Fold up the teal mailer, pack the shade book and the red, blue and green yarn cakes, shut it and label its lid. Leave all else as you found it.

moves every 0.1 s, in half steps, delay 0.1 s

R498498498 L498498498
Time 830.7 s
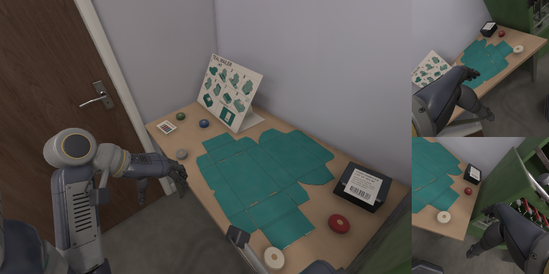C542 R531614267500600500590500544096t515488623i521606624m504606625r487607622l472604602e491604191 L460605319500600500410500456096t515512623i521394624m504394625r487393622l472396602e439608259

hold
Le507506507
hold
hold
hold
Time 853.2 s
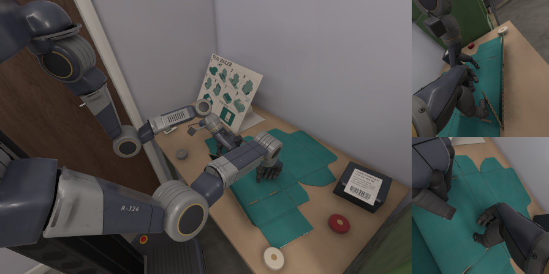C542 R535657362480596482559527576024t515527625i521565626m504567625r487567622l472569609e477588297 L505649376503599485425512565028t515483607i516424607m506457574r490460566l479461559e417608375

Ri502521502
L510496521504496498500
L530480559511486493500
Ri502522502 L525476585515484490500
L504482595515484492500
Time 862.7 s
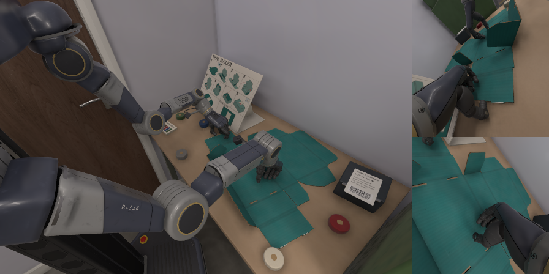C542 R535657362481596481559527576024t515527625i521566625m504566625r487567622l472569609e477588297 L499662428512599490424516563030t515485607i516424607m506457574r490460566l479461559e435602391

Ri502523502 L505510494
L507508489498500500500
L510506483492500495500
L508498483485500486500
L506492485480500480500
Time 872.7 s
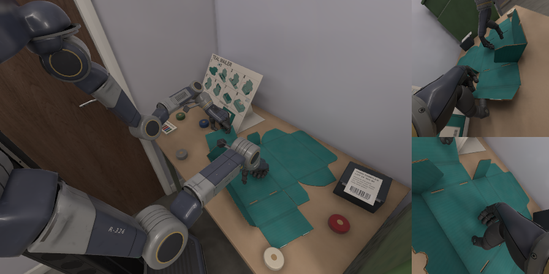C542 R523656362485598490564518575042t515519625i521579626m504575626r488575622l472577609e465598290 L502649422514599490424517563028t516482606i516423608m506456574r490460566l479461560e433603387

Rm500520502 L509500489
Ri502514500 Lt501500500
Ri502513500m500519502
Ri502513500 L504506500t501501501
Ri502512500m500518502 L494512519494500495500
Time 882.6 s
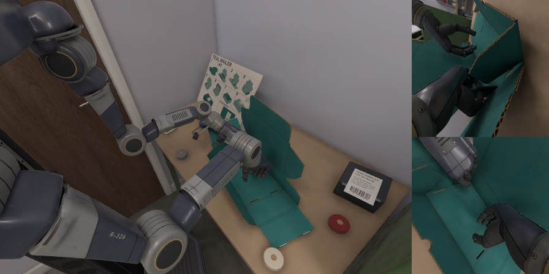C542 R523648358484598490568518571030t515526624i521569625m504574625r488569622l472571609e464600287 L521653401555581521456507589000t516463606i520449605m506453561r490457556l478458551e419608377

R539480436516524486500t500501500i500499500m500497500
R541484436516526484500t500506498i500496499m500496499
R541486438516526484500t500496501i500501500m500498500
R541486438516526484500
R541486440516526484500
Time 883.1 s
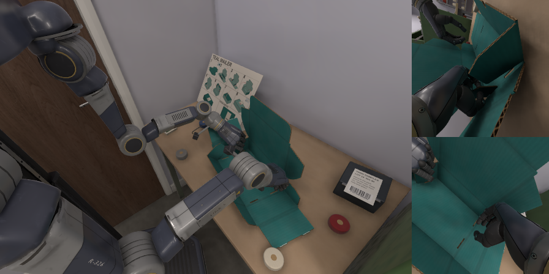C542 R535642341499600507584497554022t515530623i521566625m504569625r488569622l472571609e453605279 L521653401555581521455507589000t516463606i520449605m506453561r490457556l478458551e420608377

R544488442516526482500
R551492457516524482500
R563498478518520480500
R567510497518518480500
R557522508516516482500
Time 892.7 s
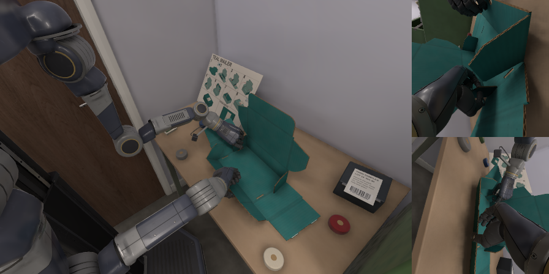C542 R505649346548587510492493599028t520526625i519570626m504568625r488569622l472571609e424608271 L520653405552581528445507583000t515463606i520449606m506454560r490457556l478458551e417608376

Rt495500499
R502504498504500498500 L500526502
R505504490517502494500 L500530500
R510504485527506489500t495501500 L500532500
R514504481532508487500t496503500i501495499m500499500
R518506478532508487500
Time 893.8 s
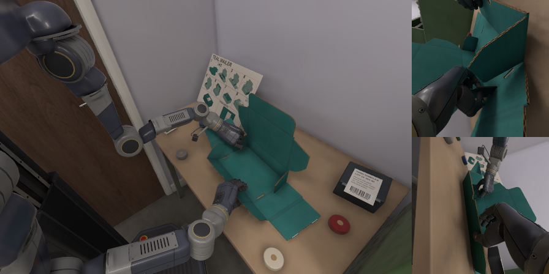C542 R511650337560572533497460592022t515529624i521566625m504567625r488565622l472566609e415607270 L520653405552581528445507583000t515463606i520449606m506454560r490457556l478458551e417608376

R537504454496498504500t500498500i500502500m500502500r500504500l500504500
R530502465492492501500t500497500r500507500l500507500
R522500480488488497500i501502500
R513500495487484493500
R506502501490490495500
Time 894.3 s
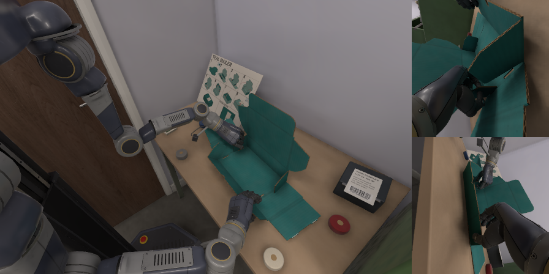C542 R519650326559574533493465593027t515526624i521568625m504568625r488568622l472570609e421608273 L520653405552581528445507583000t515463606i520449606m506454560r490457556l478458551e417608376

hold
Ri500499500
Rt499499501 L502502502500500500500
hold
hold
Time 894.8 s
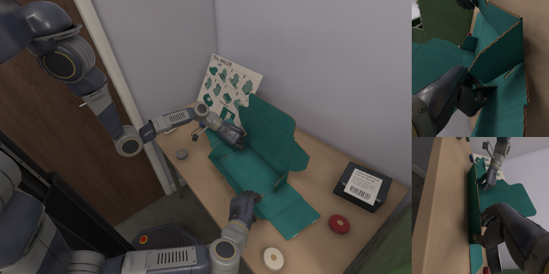C542 R520650326559574532488468594028t515525624i521569626m504568625r488569622l472571609e422608273 L520653405552581528445507583000t515463606i520449607m506454561r490457556l478458551e417608376

hold
hold
R498498500496494498500i499498499 L494522499498500502500
R500498502490488495500t499501499 L492536501498500504500
R502496504485482492500 L490536501
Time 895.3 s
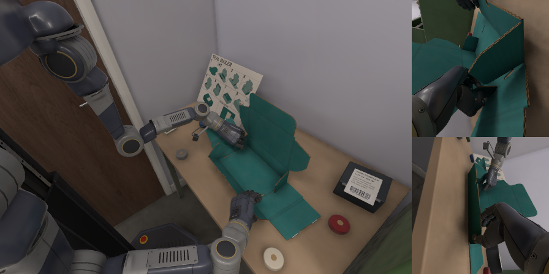C542 R520650326559574532486470594029t515525625i521569626m504568625r488569622l472571609e423608273 L521653405552581527445508583000t515463606i520449607m506454561r490457556l478458551e417608376

R505496509481476490500 L490536501499500506500
R507494511479472488500
R505494511477472488500i501498500
R505492511477474490500
R505492513477474490500t499502500
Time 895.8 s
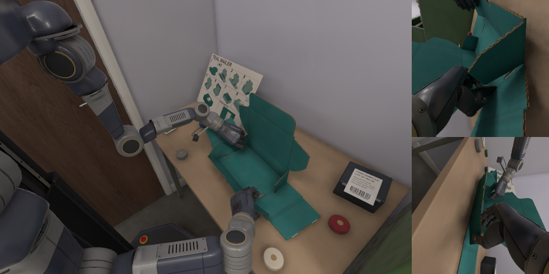C542 R521649328559574532464489592029t515524624i520568625m504568625r488569622l472571609e429608275 L521654405552581528444507583000t515463606i520449607m506454560r490457556l478458551e417608376

R505494513477472488500i501498500
R504494515479472490500
R504490521483478492500t499503499
R503484530488486495500
R501480548500500500500t498503499
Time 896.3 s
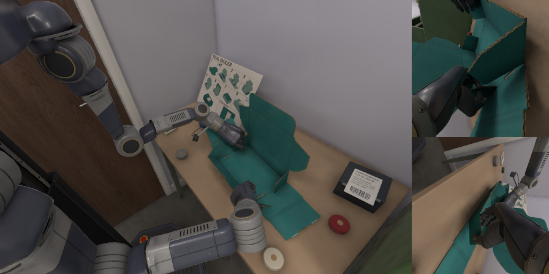C542 R522647331559574532443511581028t515524625i521567625m504568625r488569622l472571609e437608276 L521654405552581528444507583000t515463606i520449607m506454560r490457556l478458551e417608376

R502476557510512505500i500501500
R500484540510510505500i500502500
Rt499503500
hold
Rt500503500
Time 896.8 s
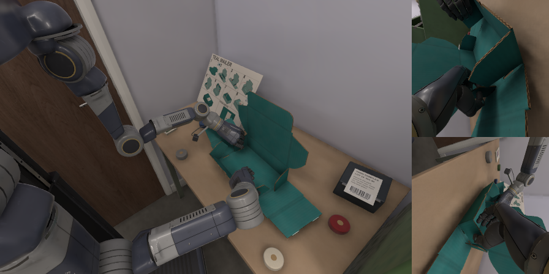C542 R522642341559574532445507583028t514525624i521568625m504568625r488569622l472571609e439608277 L521654405552581528444507583000t514463606i520449607m506454560r490457556l478458551e417608376

hold
hold
R502502502t500501500
R502502504t501501500
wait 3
R503504514497506512500
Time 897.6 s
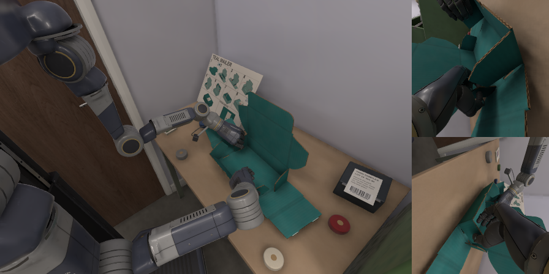C542 R522642341559574533445507583028t515526625i521568625m504568625r488569622l472571609e439608277 L521654405552581528444507583000t514463606i520449607m506454560r490457556l478458551e417608376

R503506526498512522500
R496506538504516519500
R483506542511518511500
R474510541514520503500t500501499
R466514539516520500500
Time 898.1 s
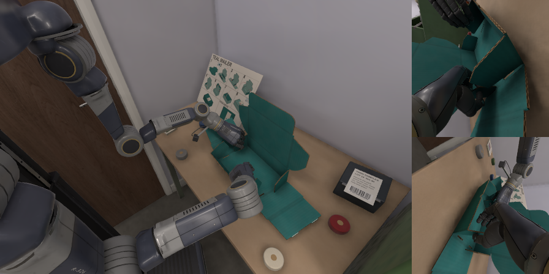C542 R521644347552580528455498589028t515526625i521568625m504568625r488569622l472571609e441608279 L521654405552581528444507583000t514463606i520449607m506454560r490457556l478458551e417608376

R461520528516518498500
R460522518514514499500
R475516509
R496504504
R520490500496498502500
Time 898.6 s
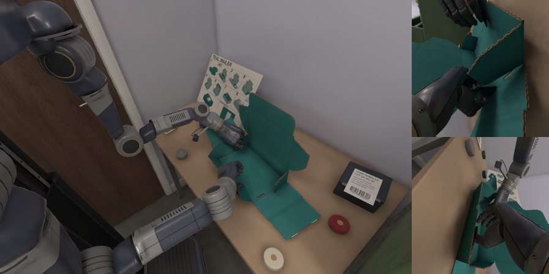C542 R512648354557577530468487594027t515526624i521568625m504568625r488569622l472571609e430609274 L521654405552581528444507583000t514463606i520449607m506454560r490457556l478458551e417608376

R541476494492494503500t501500501
R546474483490492503500t501500501
R545478471490490503500
R540486464492490501500t500499500
R538494462492494501500
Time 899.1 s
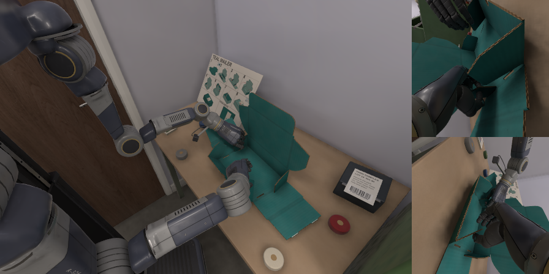C542 R520643350553580528462492592027t515526625i521568625m504568625r488569622l472571609e439608278 L521654405552581528444507583000t514463606i520449607m506454560r490457556l478458551e417608376

R542502466490500499500
R543508474490502497500
R527506489492502497500
R510502499
hold
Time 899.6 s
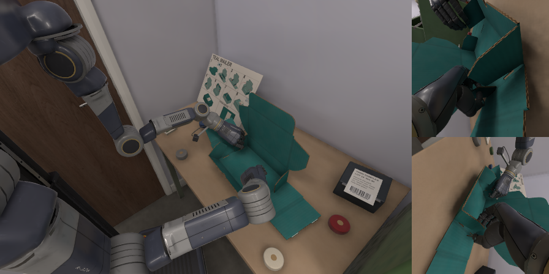C542 R530643341554581523461500592028t515525624i521568625m504568625r488569622l472571609e446607280 L521654405552581528444507583000t514463606i520449607m506454560r490457556l478458551e417608376

hold
hold
hold
R506526505505502488500
R513550509510502479500
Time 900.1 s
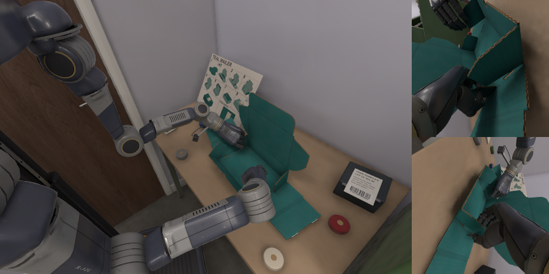C542 R531643341555580523461500592028t515525624i521568625m504568625r488569622l472571609e446607280 L521654405552581528444507583000t514463606i520449607m506454560r490457556l478458551e417608376

R515556510508504477500
R517548508506504479500 L492532501
R521536510505502486500 L494524501495502508500
R527520513503498492500 L498514504495500512500
R531508515 L502504504495500514500
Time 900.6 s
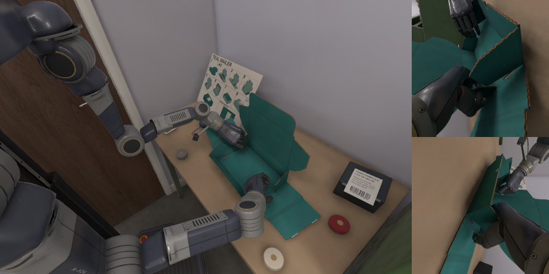C542 R536655344569567527463500593028t515525624i521568625m504568625r488569622l472571609e443607279 L521654405549583526444507583000t514463606i520449607m506454560r490457556l478458551e418608376

R528506517500496500500t500504500i500496500m500496500r500495500l500495500 L506496505493500511500
R526504521500492500500t500505500i500495500 L504496504
R522504522500490500500t500505500i500495500m500496500r500494500l500495500
R518506518500492498500t500505500i500495500m500495500r500494500l501494500
R514506516t500504500i500495500r500494500l501494500
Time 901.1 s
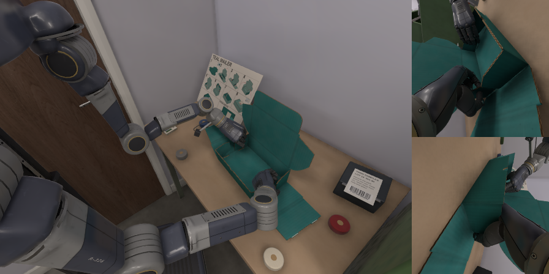C542 R544656349567567531458500591019t515530624i521563625m504564625r488563622l472565609e453605283 L521653405544587524444506583000t514463606i520449607m506454561r490457556l478458551e422607377

R515506512502498500500t500505500i500495500m500495500r500494500l500494500
R515506510t500505500i500495500m500495500r500494500l500495500
Rt499500500i500495500m500495500r500494500l500495500
Rt500498500i500495500m500495500r500495500l500494500
Ri500494500m500495500
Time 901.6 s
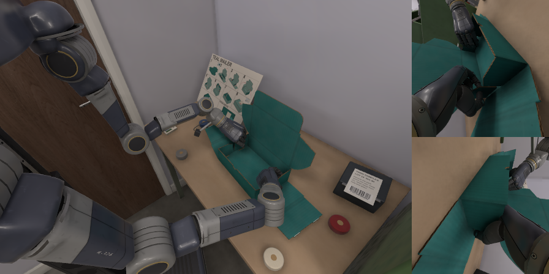C542 R547657352567567533456499590007t515533625i521556626m504556625r487553622l472555610e459602285 L521653405544586524444506582000t514463606i520449607m506454561r490457556l478458551e422607377

Rm500495500
Rt501513497i499493497m500498499
R500506498t502525491i499488494m501496497
R500514498t503532486i499486492m501494496r501495498l500497500
R498524498t503528487m501493496r501493497l501498499
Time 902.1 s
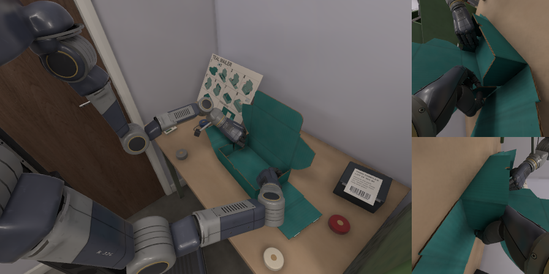C542 R548657352567567533456500590000t515538624i521550624m504552624r487553623l472553610e459602285 L521653405544586524444506583000t514463606i520449607m506454561r490457556l478458551e422607377

Rt503527488i497488495l501497499
R495528493498500502500t502529487i495490496m500495498r500496498
Rr501496498l500499500
R496524496i497490495
Lt504488493i502509493
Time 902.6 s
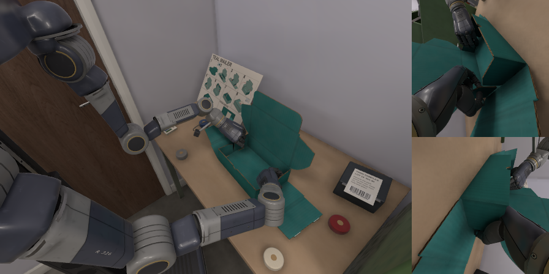C542 R548657352567567532456500590000t515537624i523548624m504550624r488551622l473551609e460602286 L521653405545586524444506583000t514463606i520449607m506454561r490457556l478458551e422607377

L502500500t501496498i500503498m500500501
L502498500t500501500i500499500
L502496500t500502500i500498500
L502492500t500503500i500496500
L504478500t500504499i500496500
L506464501t501511500i498486500m500501505r500502504l500501501
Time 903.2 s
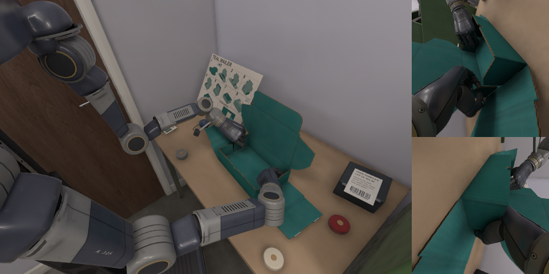C542 R548657352567567532456500590000t515537624i523548624m504550624r488551622l473551609e460602286 L521652405544586524444506582000t514465606i519447608m506454562r490457556l478458551e422607377

L508458503t502510500i498485500m500502507r500501503l501502505
L506454505498498502500t502507501m500501506r500502507l500501504
L497448506492494503500t502502500m500500506r500500504l500501503
L487444511483490506500m500501505r500500504l500500502
L478440514477488510500m500501504r500500502
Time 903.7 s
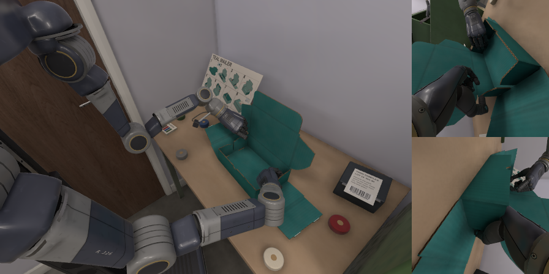C542 R548657352567567533456500590000t515537624i523548624m504550624r488551622l473551609e460602286 L521640406543587522442508581018t516476606i517431608m506456570r490459562l478460555e424607378

L472438517473486509500r500500502l501500502
L463446522473484509500m500500501
L454460531475484511500m500500501r500501501l500500502
L445480544479488510500r500501501
L434498555483490508500r500501501
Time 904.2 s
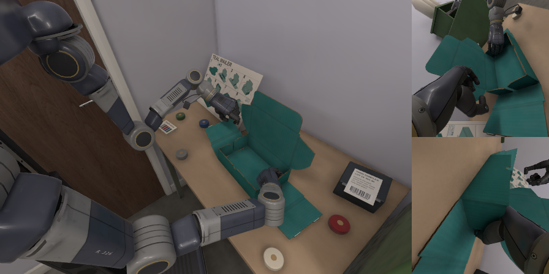C542 R548657352567567533456500590000t515537624i523548624m504550624r488551622l473551609e460602286 L511625411533594506430520569017t517476606i517430608m506457574r490459565l479460558e427606380

L427508559485490508500l501501501
L427510561485490508500
L429510559485490508500
L434508555487492507500
L460506532491496505500
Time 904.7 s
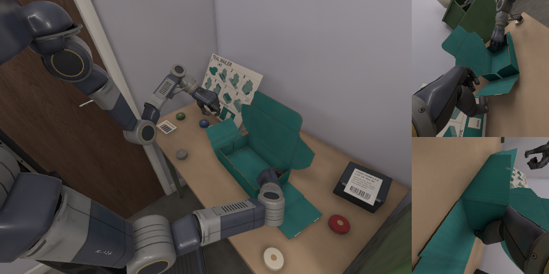C542 R548657352567567532456500590000t515537624i523548624m504550624r488551622l473551609e460602286 L491626427527596494422525558017t517476606i517430608m506457574r490460566l479461560e427605385

L489504509
hold
L504500498
hold
hold
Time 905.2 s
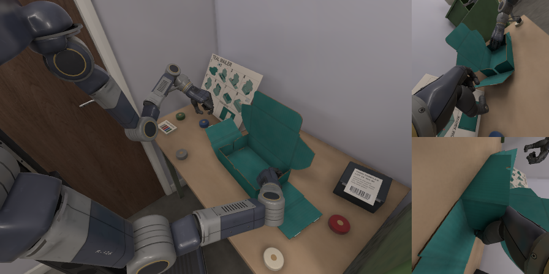C542 R548657352567567532456500590000t515537624i523548624m504550624r488551622l473551609e460602286 L486627431525596490421526555017t517476606i517430608m506457574r490460566l479461560e428605387

L502500498
L502498498
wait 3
Lt500501501i499499502
Lt501506509i499492511m499499512r500500503l500500501
Lt502518517i501478517m498489532r499498527l501502514
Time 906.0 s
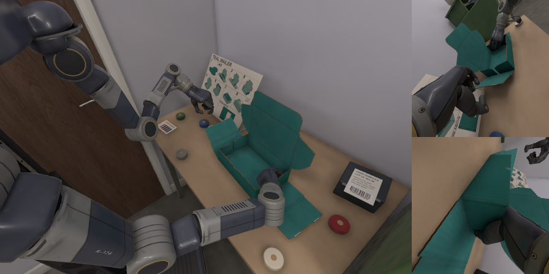C542 R548657352567567532456500590000t515537624i523548624m504550624r488551622l473551609e460602286 L486626431525596491421526555018t517476606i517430608m506457574r490460566l479461560e428605387

Lt499529515i501473513m498460546r497473551l499490538
Lt500528507i504478505m499441536r497446549l494458546
Lt498519501i504489501m500450517r498438526l491438528
Lt498508499i503496500m500478502r500459505l495449505
Li501497499m500491499r501484499
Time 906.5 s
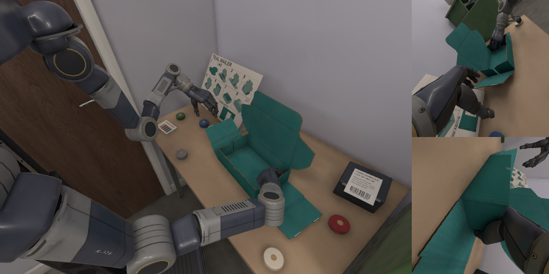C542 R548657352567567532456500590000t515537624i523548624m504550624r488551622l473551609e460602286 L486626431525596491421526555094t517509624i520397625m504402626r487412623l474424610e428605387

Lt499501500m500496500r500494499l500490495
hold
hold
L491532527499502494500t500491501i500503500m500506500r500505500l500505503
L482564552497504490500t500489501i500510500m500512500r500512500l501509505
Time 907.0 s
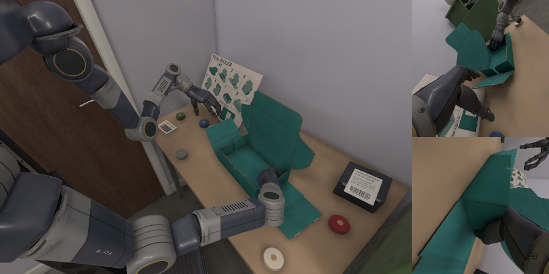C542 R548657352567567532456500590000t515537624i523548624m504550624r488551622l473551609e460602286 L486626431525596491421526555096t515512623i521398625m504393625r487394622l472397603e428605387

L489576543495506489500t500487501m500512500r500512500l501510505
L502570520497508492500t500488500i501506499m500512500r500511500l500510503
L515548492498508496500t500487500i501508499m500512500r500512500l500510502e510496505
L525522470500508498500t500488500i500510500m500512500r500512500l500511501
L528498463502508500500t500495500i500511500m500511500r500511500
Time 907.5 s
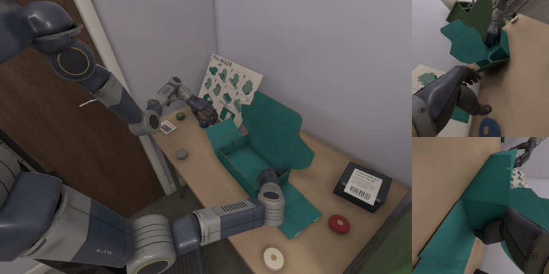C542 R548657352567567532457500590000t515537624i523548624m504550624r488551622l473551609e460602286 L485643438532594485427534559068t515493624i521411626m504411625r487411622l473414610e431603393

L526482463t500496500i500505500m500505500r500505500
L526474463500504500500t500497500i500505500m500504500r500503500
L524472462498504500500t500497500
L526474463498506500500t500498500
L526476461498506498500t500491499i500506499m500503499r500501500
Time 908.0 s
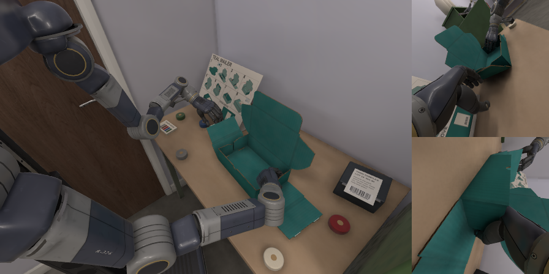C542 R548657352567567532456500590000t515537624i523548624m504550624r488551622l473551609e460602286 L492638428531594484430534563047t515485624i521423626m504423625r487421622l473420610e430604387

L528482459496508498500t500499500i500500499m499500500
L530490459494510495500i500499500m500499500
L530492459495512493500
L531494457494512495500
L531500457494512495500
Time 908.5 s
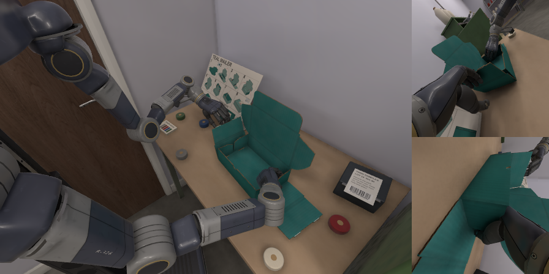C542 R548657352567567532456500590000t515537624i523548624m504550624r488551622l473551609e460602286 L499634417533592478437539567045t515483624i521423625m504423625r487422622l473420610e431604385

L530506459493514493500
L530510459493514493500
L530514459495512493500
L526518461503504492500
L522520462511496493500i500498500
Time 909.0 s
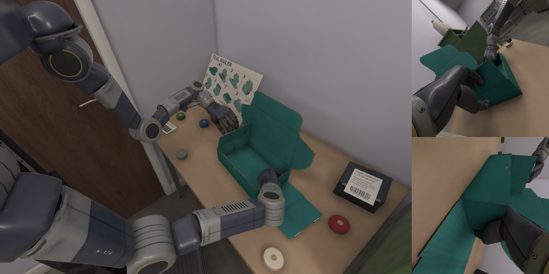C542 R548657352567567532456500590000t515537624i523548624m504550624r488551622l473551609e460602286 L508636405535588468449547572045t515483624i521425625m504423625r487422622l473420610e432604383

L515522469521492496500
L512522477530492499500i500494501
L510522483536492500500i500494501
L509522489538494502500i500495501
L507522493538494502500
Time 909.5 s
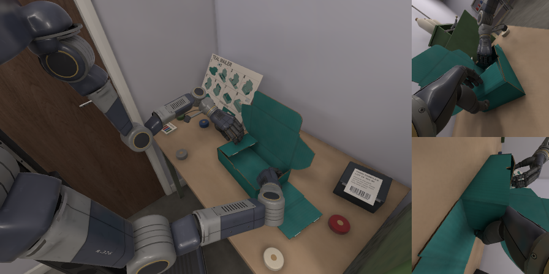C542 R548657352567567532457500590000t515537624i523548624m504550624r488551622l473551609e460602286 L511641399539591489446532577046t515483624i521423625m504423625r487422622l473420610e424607378

L507522495536496500500i501499500
L506526497536500500500
L504532502536502500500t500496500i501504500m500504500r500505500l500502500
L501538512533506495500t500495500i500500499m500505500l500503500
L498542518525510493500t500495500m500505500r500506500l500503500
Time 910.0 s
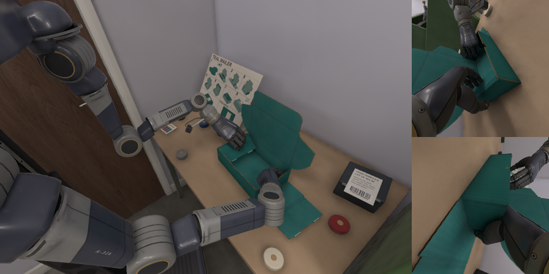C542 R548657352567567532457500590000t515537624i523548624m504550624r488551622l473551609e460602286 L513647399539590521444505583047t515483624i521420626m504423625r487423622l473421610e416608376

L498538518512506499500t500496500i500499500m500499500r500506500l500503500
L501528512501502508500t500496500m500499500r500506500l500503500
L503522508495502512500t500496500r500501500l500503500
L503522506493502511500t500496500l500503500
L502514504495500508500t500496500l500504500
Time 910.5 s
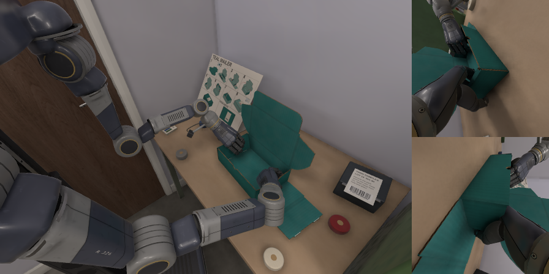C542 R548657352567567532457500590000t515537624i523548624m504550624r488551622l473551609e460602286 L513655402539588527449497586039t515476625i521419625m504424625r487430622l473426610e417608376

L502506502t500496500l500504500
Lt499496500l500504500
Lt499496500l500505500
Lt500496500l500505500
Lt500496500l500506500
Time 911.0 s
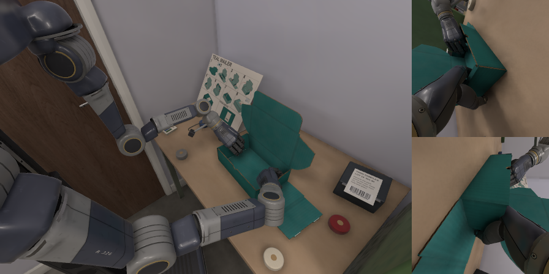C542 R548657352567567532457500590000t515537624i523548624m504550624r488551622l473551609e460602286 L513656403537590525450497586033t515470625i521420625m504424625r487428622l472432610e419608376

Lt500496500l500501500
Lt500496500
Lt500496500
Lt500496500
Lt500496500
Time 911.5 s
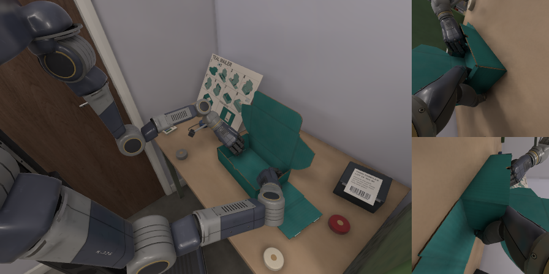C542 R548657352567567532457500590000t515537624i523548624m504550624r488551622l473551609e460602286 L513656403537590525450497586027t515464625i521420625m504424625r487429622l472433610e419608376

Lt500496500
Lt500496500
Lt500498499i500502500m500502500r500500499l500493499
Lt501487495i500508499m500505499r500501499
Lt502478489i499514498m500508498r500503499
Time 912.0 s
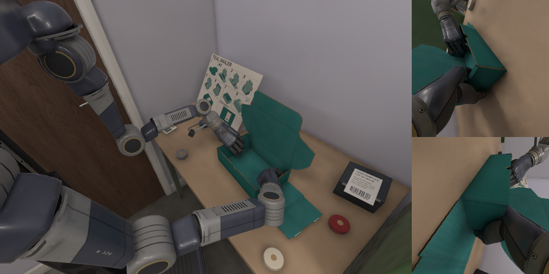C542 R548657352567567532457500590000t515537624i523548624m504550624r488551622l473551609e460602286 L513656403537590525450497586022t515459625i521420625m504425625r487428622l472432610e419608376

Lt503474487i499515498m500509498r501504499
Li500510498r501505499l500501500
Lt504479490i500506499m500505499r500503500l500502500
L505496490i500506498
Lm500505499l500502500
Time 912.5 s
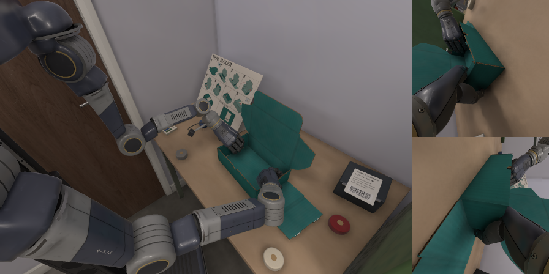C542 R548657352567567532457500590000t515536624i523548624m504550624r488551622l473551609e460602286 L512657404536590525449497586005t515451621i521432624m504431624r488431621l472427609e419608377

Lt504478489i500507498m500506498r500503499l500502500
L505498490
Ll500502500
hold
Lt504479489
